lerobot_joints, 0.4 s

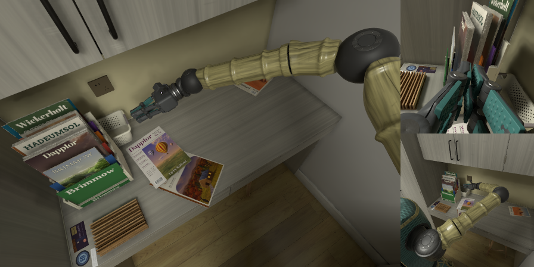R joints 101 26 57 79 20 -38 79, 895 80 319, 7 95 -30, 98 -12 -13, 4. Torso joints 723. Base. Camera 340 66 909, 52 -20 -83, -46 -89 -7
{"j1.pos": 101.1, "j2.pos": 26.5, "j3.pos": 56.6, "j4.pos": 78.5, "j5.pos": 20.5, "j6.pos": -38.2, "j7.pos": 79.2, "grip.pos": 3, "t1.pos": 722.5, "forward.pos": 0.0, "left.pos": 0.0, "turn_left.pos": 0.0}

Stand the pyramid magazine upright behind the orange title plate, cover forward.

{"j1.pos": 115.0, "j2.pos": 34.9, "j3.pos": 45.2, "j4.pos": 93.0, "j5.pos": 22.9, "j6.pos": -23.3, "j7.pos": 93.9, "grip.pos": 0, "t1.pos": 721.4, "forward.pos": 0.1, "left.pos": 0.0, "turn_left.pos": 0.0}
